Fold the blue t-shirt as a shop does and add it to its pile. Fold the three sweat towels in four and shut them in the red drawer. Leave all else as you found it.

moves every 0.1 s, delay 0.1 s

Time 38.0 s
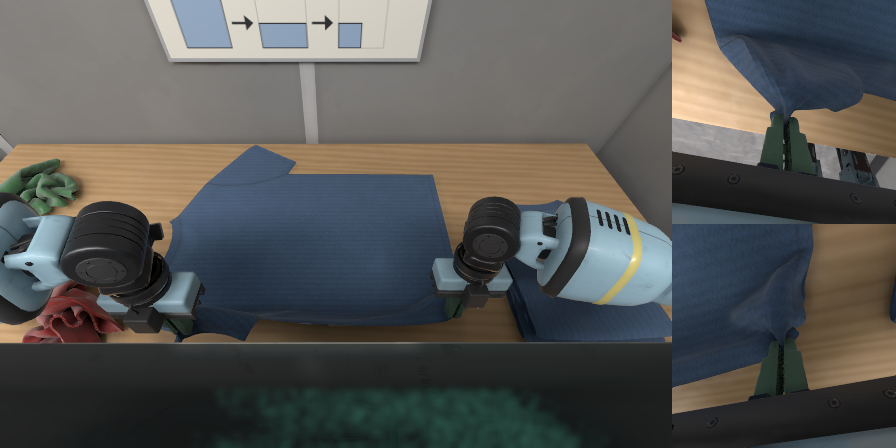C552 R555643310500599484600500499004e621578280 L439624299500600494600500499004e368560275 E500552

R500493510497500500500 L500485525499500500500
R500494510497500500500 L500487526499500500500
R500495511496500500500 L500490527499500500500
R500496512496500500500 L500493528499500500500
R500498512497500500500 L500494529499500500500
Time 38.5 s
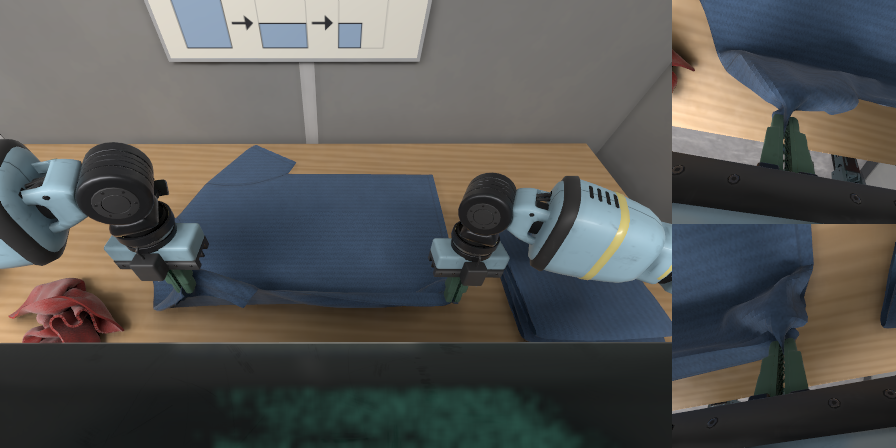C552 R555640316500597477600500499004e617577284 L439617313500600491600500499004e372558281 E500552

R500498512497500500500 L500496530
R500499513497500500500 L501498530499500501500
R500500513497500500500 L501501529
R500502512497500500500 L500504529e512499513
R500503512497499500500 L499507529e512499512
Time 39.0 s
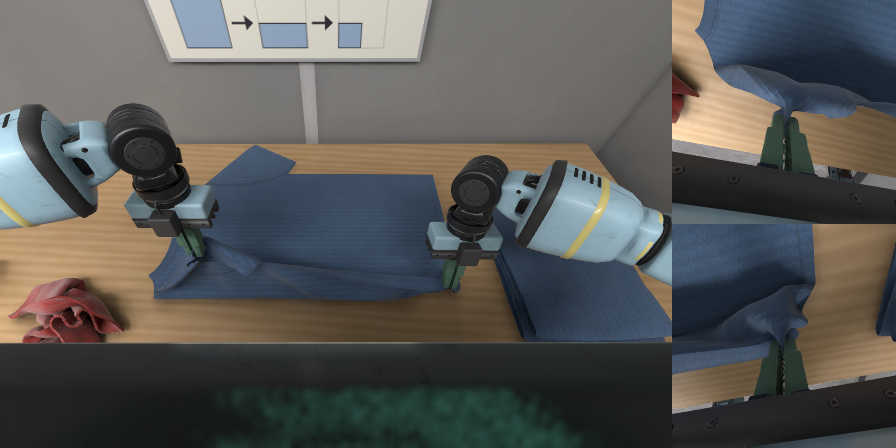C552 R555640323500596471600500499004e613577288 L440617331500599489600500499004e379558288 E500552

R500504511496500500500 L500508529
R500504511497500500500 L500509528
R500503510498500500500 L500508523
R500502507498500500500 L500505516
R500501503 L500502508
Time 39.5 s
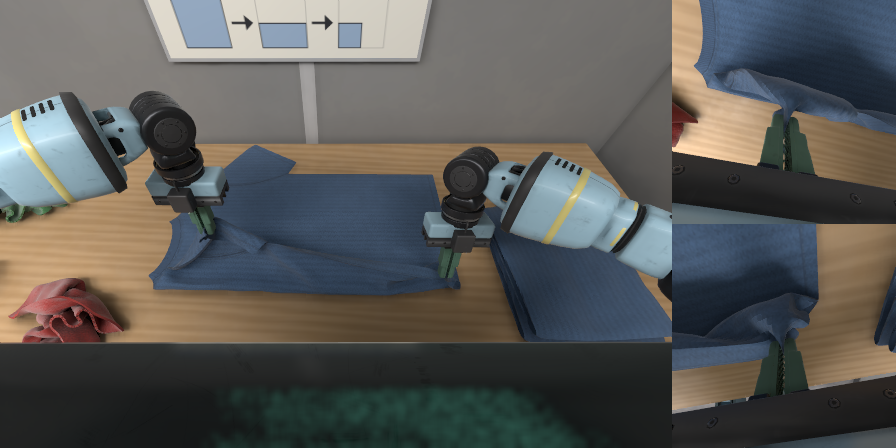C552 R555641328499594466600500499004e608577291 L440621342499599489600500499004e385560294 E500552

hold
hold
hold
hold
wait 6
R500500498498500500500 L500500495497500500500
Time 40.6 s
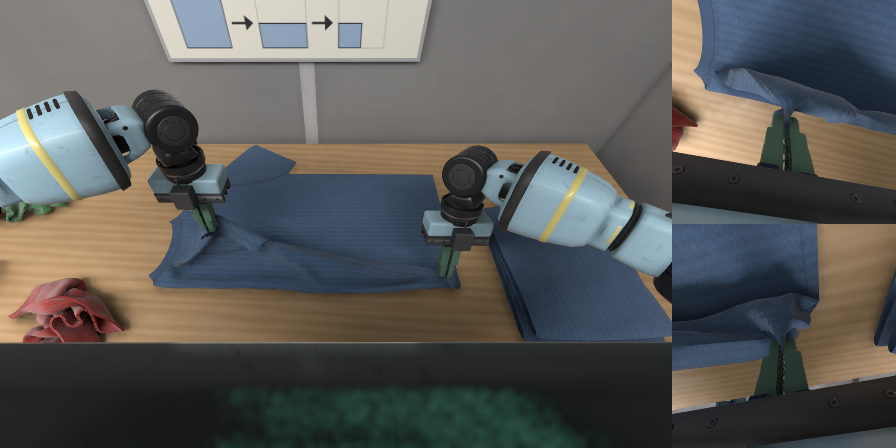C552 R555642328499594466600500499004e608577291 L440621343499599490600500499004e386560294 E500552

R500500494496500500500 L500500489494500500500
R500501490494500500500 L500500483490500500500
R500500488492499500500 L500499478488500500500
R500500487492499500500 L500499476487500500500
R500501487492500499500 L500500477486500500500
